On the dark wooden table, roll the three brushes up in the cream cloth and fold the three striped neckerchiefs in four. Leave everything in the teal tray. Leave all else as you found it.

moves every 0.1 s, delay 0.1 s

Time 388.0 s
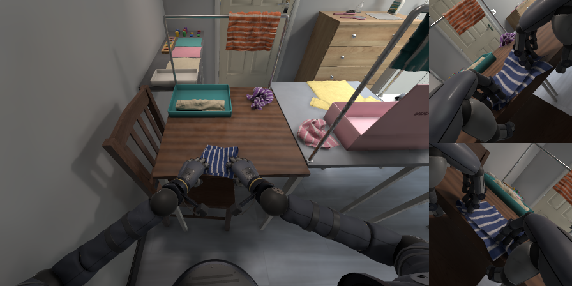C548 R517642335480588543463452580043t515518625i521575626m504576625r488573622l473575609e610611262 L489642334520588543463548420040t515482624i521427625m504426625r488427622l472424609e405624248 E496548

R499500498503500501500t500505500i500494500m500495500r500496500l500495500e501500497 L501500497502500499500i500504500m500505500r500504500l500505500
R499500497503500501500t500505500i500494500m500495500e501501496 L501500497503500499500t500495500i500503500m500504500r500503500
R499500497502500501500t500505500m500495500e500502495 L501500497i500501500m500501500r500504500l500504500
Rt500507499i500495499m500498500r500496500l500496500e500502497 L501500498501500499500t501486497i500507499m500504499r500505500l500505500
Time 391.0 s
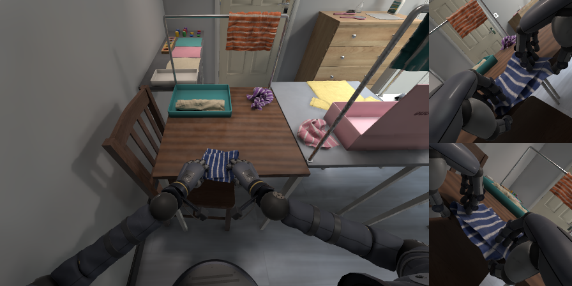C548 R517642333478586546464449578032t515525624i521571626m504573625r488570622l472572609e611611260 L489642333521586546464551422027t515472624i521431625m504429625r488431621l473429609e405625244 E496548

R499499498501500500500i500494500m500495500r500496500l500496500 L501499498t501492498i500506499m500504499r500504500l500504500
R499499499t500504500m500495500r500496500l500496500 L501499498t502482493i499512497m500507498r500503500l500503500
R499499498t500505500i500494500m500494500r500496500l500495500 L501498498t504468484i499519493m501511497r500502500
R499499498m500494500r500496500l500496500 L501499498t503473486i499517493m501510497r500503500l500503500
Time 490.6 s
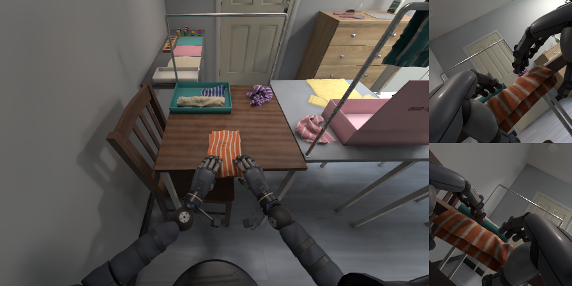C548 R524645341463556574475417550075t515502625i521593626m504593625r487594622l473595607e587629225 L502647342535556575476583450086t515504624i521403625m504402625r487402622l472402606e418631241 E496548

R496500514t500502500i500499500m500499500 L503500514
R497499513t500499500i500498500m500498500r500498500 L503499513t500499500r500503500l500503501
R499499507499500500500t500503500i500499500m500499500r500495500l500495502 L502499506t500495501i500503500m500501500r500506500l500505502
R500499500t500500499i500498500m500497500r500498500l500498501 L500498499499500500500t500497500m500503500r500502500l500502501
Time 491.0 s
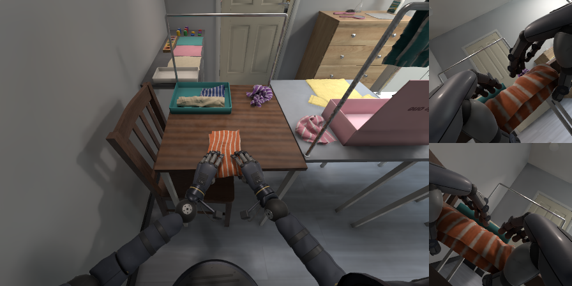C548 R522645347463556574475417550073t515503625i521591626m504591625r487592622l473593608e586630230 L503647348535556575476583450086t515503624i521403625m504402625r487404622l473404606e421632245 E496548

R501498496t500501500i499500500m500499500r500495500l500497501 L499497495i500501500m500501500r500504500l500502501
R501498495t500506500i500496500m500497500r500496500l500497500 L499497495t500494500i500503500m500502500l500502501
R501499496499500499500t500501500i500501500m500499500l500498500 L499498496499500500500t500496500i500504500m500505500
R501499496t500504500i500499500m500499500r500498500l499499500 L499498496t500496500i500505500r500504500l500503501
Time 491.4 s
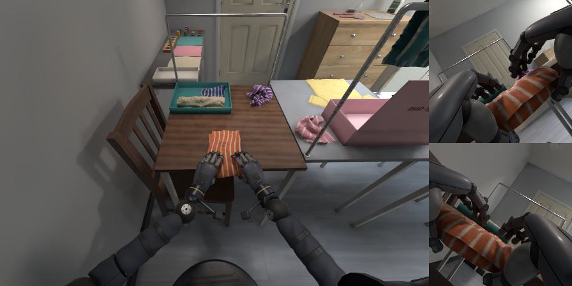C548 R523644346463557574475418551067t515507625i521589626m504589625r487587622l473588609e585630230 L503646346535557574476582449077t515498625i521407625m504405625r487408622l472407608e421632244 E496548

R501497496t500501500i500498500m500497500 L500497495499500501500t500497500i500505500m500505500l500503501
R501498495499500500500t500504500m500495500r500497500l500497500 L499497494t500497500i500505500m500505500r500504500l500503501
R501498494i500497500m500495500 L499497494t500497500i500505500m500505500r500504500l500504501
R500498494t500503500i500496500m500495500r500495500l500495500 L499497494499500500500t500497500i500505500m500505500r500505500l500506500
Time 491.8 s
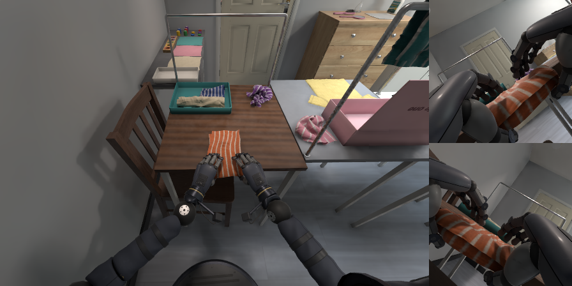C548 R523644344463558573474418552063t515509625i521588626m504586625r487585622l472587609e585630227 L503645344535558574475582448068t515495625i521413625m504411625r487412622l473410609e421632242 E496548

R500497495t500503500m500495500 L499497493t500497500i500505500m500505500r500505500l500505500
R501498495499500499500t500503500i500493500m500495500r500495500l500495500 L499497493t500493500i500505500m500505500r500505500l500504500
R501498494t500504500i500496500m500495500r500496500 L499497494499500501500t500497500i500505500m500505500r500505500l500504500
R501497495499500499500i500496500m500495500r500495500l500495500 L499497495t500494500i500505500m500505500r500505500l500505500
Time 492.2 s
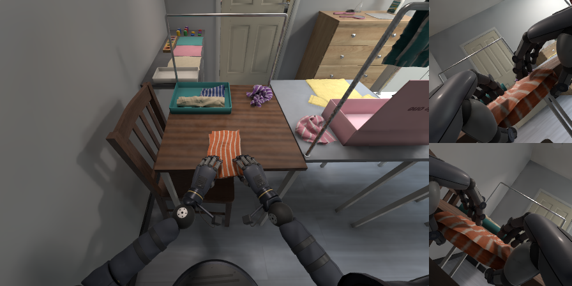C548 R523643341464559572474419553053t515513625i521581626m504579625r487579622l473580609e585629225 L502644341535559573475581447056t515489625i521419625m504418625r487419622l473417609e419632240 E496548

R501497496498500499500t500504500i500495500m500496500 L499497495499500501500i500504500m500505500r500505500l500504500
R501497495t500504500i500495500m500495500r500495500l500495500 L499497495498500500500t500493500i500505500m500505500r500505500l500505500
R501497495499500500500t500504500i500494500m500496500 L499496495498500500500t500496500i500505500m500505500r500505500l500504500
R501497496499500499500t500505500i500495500 L499497495499500501500t500496500m500504500
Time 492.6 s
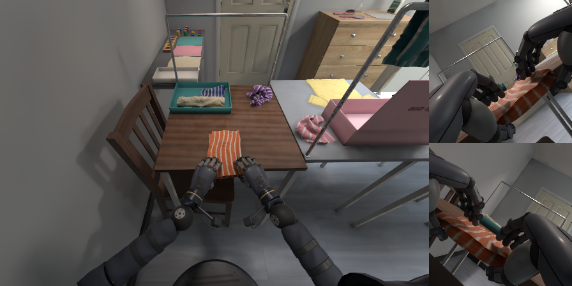C548 R524642339464561571473421554043t515517625i521576626m504573625r487574622l473575609e585629222 L502642339534561572474579445044t515483625i521425625m504424625r487425622l473423609e417631240 E496548

R501498497t500501500i500498500r500497500l500498500 L499498497i500501500m500501500r500505500l500505500
Rt500506499i500497499m500498499r500494500l500494500 Lt500493499i500503500m500502500r500505500l500506500
Rt500502500i500499500m500499500r500500499l499500500 L500499500t500498500i500501500m500501500r500503500l500503500
Ri500499500m500501500r500502500l500502500 Lt500499500i500499500r500497500l500497500
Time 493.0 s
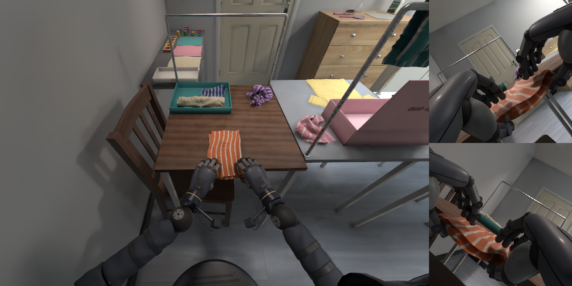C548 R524641338465561571472421555034t515522624i521571625m504571625r487569622l473571609e585629221 L502642338534561571473579445035t515478624i521429625m504427625r487431622l473429609e416631240 E496548

Rm500501500 Li500498500
Rt500501500i500499500r500498500l500498500 Lt500499500i500501500r500501500l499501500
R500499500499500500500t500505499i500497499m500498500r500494500l500494500 L500499500499500500500t500495499i500504500m500501500r500506500l499506500
R500498500t500504500i500496500r500496500l500497500 L499499499t500496500m500503500r500504500l500502500
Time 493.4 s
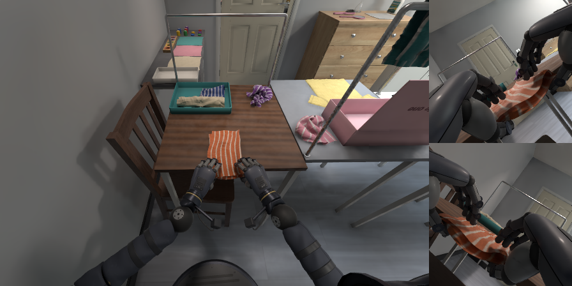C548 R524641338465562571472421555034t515522625i521571625m504571625r487570622l473572609e585629221 L502641338534562571473579444035t515478625i521429625m504428625r487429622l472427609e416631240 E496548

R500498500498500499500t500504500i500496500m500496500l500498500 L499498499498500501500t500496500i500504500m500505500l500502500
R501498500t500502500i500499500m500499500r500498500l500498500 L499498499t500497500m500501500r500503500l500503500
R501498499498500499500t500508498i500497499m500498499r500496500l500496500 L499498499499500501500i500503500m500503500r500503500
R501498499t500504500i500495500m500496500r500496500l500495500 L499499499498500501500t500498500m500501500r500505500l500505500
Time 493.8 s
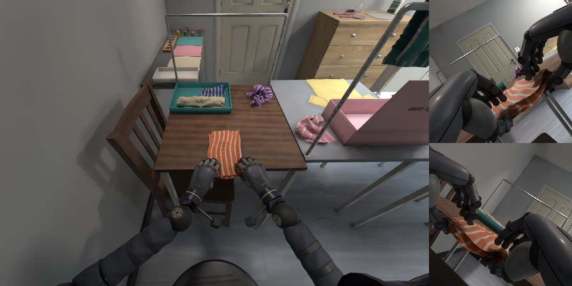C548 R525640338466564569471423557026t515527624i521567625m504568625r487566622l473568609e584629220 L501641337533564570473577443026t515473624i521433625m504431625r487434622l472431609e414630241 E496548

R500498500499500500500t500503500i500497500l500497500 L500498499t500494498i500504499m500503499l500504500
R500498500499500499500t500501501i500497501r500496500l500496500 L500498500498500501500t500496500i500505500m500505500r500505500l500505500
R501498499498500499500t500503500i500496500m500496500 L500499499
R501499499498500499500m500496500r500495500l500495500 L499499499498500501500t500499501i500504500m500507500r500505500l500504500
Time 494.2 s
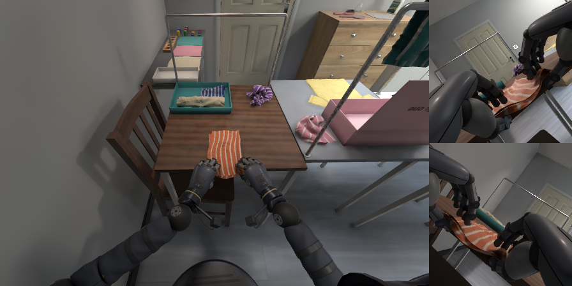C548 R525639338466566568470424558017t515532624i521563626m504564625r487561622l473563609e583629220 L501640337532566568472575440017t515469624i521438625m504435625r487439622l472437609e412629243 E496548

R500499499498500499500t500504500i500495500m500496500 L499499498498500501500t500497500i500505500m500505500l500503500
R500499499498500499500i500495500m500496500r500494500l500495500 L499498499498500501500t500496500i500505500m500505500r500506500l500506500
R501500498498500499500t500503500i500495500m500496500r500494500l500495500 L499498499498500501500t500496500i500505500m500505500r500506500l500506500
R501500498498500499500t500504500i500494500m500496500r500494500l500495500e495501497 L500499498498500501500t500496500i500505500m500505500r500506500l500506500
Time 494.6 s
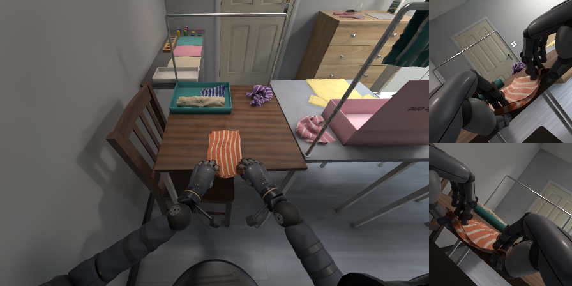C548 R525639337467568565469427561008t516535624i521557626m504559625r487556622l473558609e582630219 L501640336531568566471573438009t515466624i521443625m504442625r487445622l472442609e411628245 E496548

Rt499504500i500495500m500495500r500494500l500495500 Lt500496500i500505500m500505500r500506499l500506500
Rt499504500i500494499m500495500r500494500l500495500 Lt500496500i500505500m500505500r500506499l500506500
Rt500504500i500494499m500495500l500495500 Lt500496500i500506499m500505500
Rt500506500i500494499m500495500 Lt500495500i500506498m500505500
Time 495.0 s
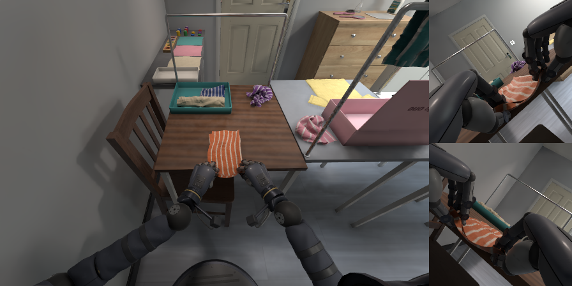C548 R525639337468569565469428562000t515538625i521552626m504554625r487548622l472552609e581630219 L501640336531569565470572437000t515462625i521448626m504448626r487452621l472450610e410627246 E496548

Rt500507500m500494500 Lt500494500m500505500
Rt500503499m500494499 Li499502499m500502499
Rt500510497i499494498m500497498 Lt500491497i499506498m500503498
Rt501516495i499492497m501495497 Lt501485494i499510496m500504497
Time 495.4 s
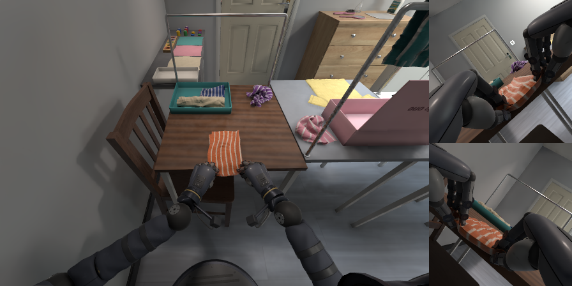C548 R525639337468569565469428562000t515536626i521550626m504551627r487547622l473549609e581630219 L501640336531569565470572437000t515462626i521448626m504450626r487453621l472451609e410627246 E496548

Rt502521493i499490496m501495497 Lt502482493i499512496m501505498
Lm501505498
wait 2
R499490500497500499500 L499489501497500501500
R499479500495499498500 L498479500495501502500
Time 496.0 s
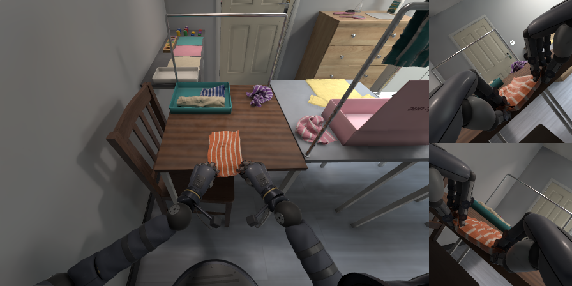C548 R525639337468569565469428562000t515538626i523551626m504552626r487547622l473549609e581630219 L501640336531569565470572437000t516462625i523450626m504451626r487453621l472451609e410627246 E496548

R498475500495499497500 L498476500494501503500
R498476500495499497500 L498477499494501503500e490487525
R499476499494499497500 L499476499495501503500e491486524
R499475499494499497500 L498476499495501503500e494487523
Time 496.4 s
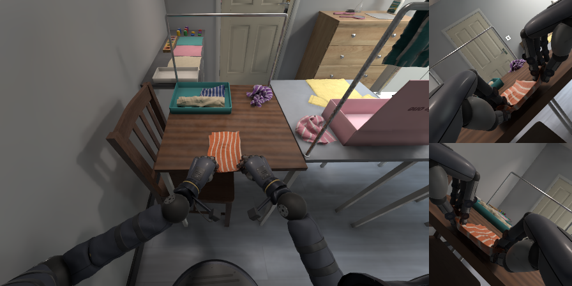C548 R525630336470575559465434567000t515538626i523551626m504552626r487547622l473549609e576632221 L500630336529575559467566432000t516462625i523450626m504451626r487454621l472451609e406623255 E496548

R498475500494499497500e497504523 L498475500494501503500e495486524
R497474500494499497500e506502530 L498474500493501503500
R496473500494498497500 L498473500493502503500
R497474500494498496500 L498473500494502503500
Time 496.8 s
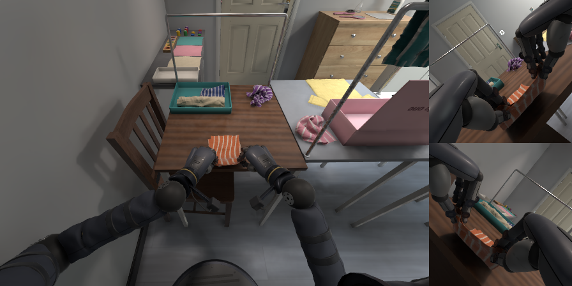C548 R524619336472581551462442572000t515538626i523551626m504552626r487547622l473549609e575633231 L499620335526581552463558427000t516462625i523450626m504451626r487454621l472451609e404616266 E496548

R497474500494498496500 L497474501494502503500
R496474500494498496500 L497474500494502503500
R496474500494498497500 L498473500494502504500
R497474500494499497500 L498473500494501504500
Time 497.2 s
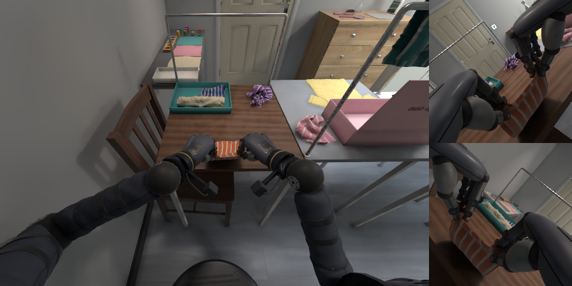C548 R522608336476587543456450575000t515538626i523551626m504552627r487547622l473549609e575633248 L498609335524587543459550424000t516462625i523450626m504451626r487454621l472451609e403609276 E496548

R498477499495499497500 L498477499495501502500
R498479498496499498500 L498480498497501502500e501485516
R498481498497500499500 L498481498497500502500e502485515
R498481498498500498500 L498481498
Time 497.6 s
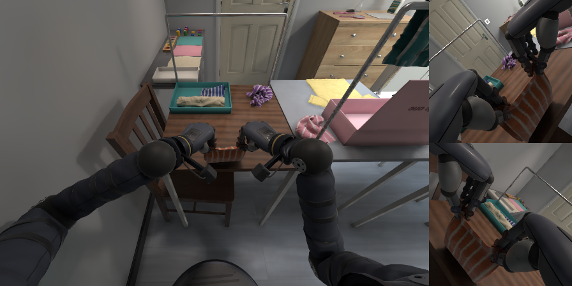C548 R521598335478591536454458578000t515538626i523551626m504552627r487547622l473549609e572630264 L497599334521591537455542421000t516462625i523450626m504451626r487454621l472451609e405602284 E496548

R498481498498500498500 L499481498498500501500
R498481498497500499500e500486530 L499481498497500502500
R498481499497500499500e507482531 L498481499497500502500
R499483499498500498500e504483527 L498482499498500501500
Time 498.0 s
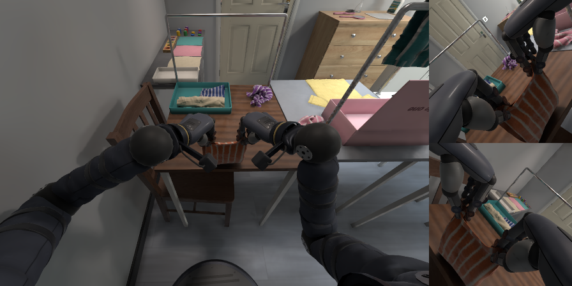C548 R520590334480592533453461579000t515538626i523551626m504552627r487547622l473549609e571625276 L496591333519592533455538420000t516462625i523450626m504451626r487454621l472451609e407597290 E496548

R499489499e499490516 L499489499498500501500
R499496499499500500500e499496506
Re500499501 L500500500500500500500
hold
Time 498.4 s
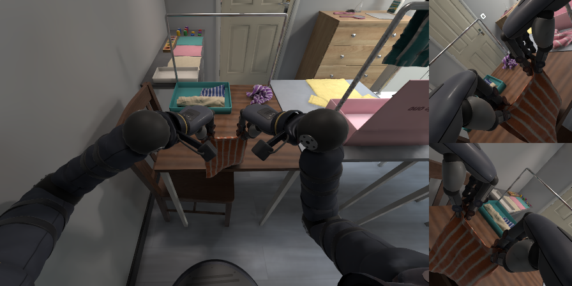C548 R520585334482593531453464580000t515538626i523551626m504552627r487547622l473549609e572620284 L496586333517594531454535419000t516462625i523450626m504451626r487454621l472451609e408594293 E496548

hold
hold
hold
hold
